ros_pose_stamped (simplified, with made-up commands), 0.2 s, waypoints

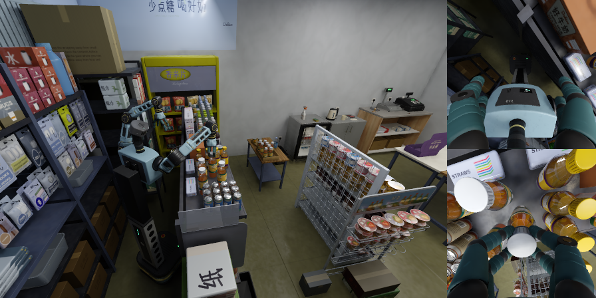R 260 -535 209, -1 0 -100, 90 45 -1, 20, tips 19 -17 130, 19 18 130, -19 19 130, -19 -19 130. L 286 -18 300, 0 0 -100, 0 -100 0, 112, tips 19 66 131, 19 -66 131, -19 -66 131, -19 66 131. Base. Camera -700 -1185 926, 75 43 -50, 50 -87 0
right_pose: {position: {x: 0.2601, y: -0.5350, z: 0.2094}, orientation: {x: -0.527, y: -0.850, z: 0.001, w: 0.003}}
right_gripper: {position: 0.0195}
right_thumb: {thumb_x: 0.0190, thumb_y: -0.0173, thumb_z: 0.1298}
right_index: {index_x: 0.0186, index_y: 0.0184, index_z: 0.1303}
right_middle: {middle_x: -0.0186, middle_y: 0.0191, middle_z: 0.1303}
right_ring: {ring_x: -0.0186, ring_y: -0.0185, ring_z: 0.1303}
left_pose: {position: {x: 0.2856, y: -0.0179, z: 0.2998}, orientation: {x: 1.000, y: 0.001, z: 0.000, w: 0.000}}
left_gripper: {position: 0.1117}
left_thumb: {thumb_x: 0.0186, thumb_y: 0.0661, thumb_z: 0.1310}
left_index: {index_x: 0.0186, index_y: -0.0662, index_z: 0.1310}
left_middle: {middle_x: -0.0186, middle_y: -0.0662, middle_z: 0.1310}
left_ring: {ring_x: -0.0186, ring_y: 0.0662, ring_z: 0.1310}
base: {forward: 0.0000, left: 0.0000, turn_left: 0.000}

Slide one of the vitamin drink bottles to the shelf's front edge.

right_pose: {position: {x: 0.2598, y: -0.5342, z: 0.2116}, orientation: {x: -0.527, y: -0.850, z: 0.003, w: -0.002}}
right_gripper: {position: 0.0056}
right_thumb: {thumb_x: 0.0180, thumb_y: 0.0053, thumb_z: 0.1191}
right_index: {index_x: 0.0186, index_y: -0.0164, index_z: 0.1103}
right_middle: {middle_x: -0.0186, middle_y: -0.0163, middle_z: 0.1103}
right_ring: {ring_x: -0.0186, ring_y: 0.0166, ring_z: 0.1103}
left_pose: {position: {x: 0.2850, y: -0.0171, z: 0.2998}, orientation: {x: 1.000, y: 0.001, z: 0.000, w: 0.001}}
base: {forward: 0.0000, left: -0.0005, turn_left: 0.001}
